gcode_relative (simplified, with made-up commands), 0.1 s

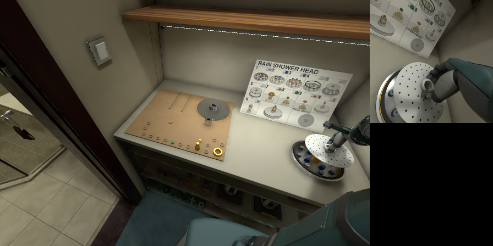R 480 -291 106, 0 0 -100, 80 -59 1, 30, tips 16 24 124, 24 69 125, 7 69 125. Base. Camera 18 192 581, 68 17 -72, 24 -97 0

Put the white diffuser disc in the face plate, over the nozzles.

G91 G1 X0.0 Y0.0 Z0.0 A0.0 B0.0 C0.0 S15.8
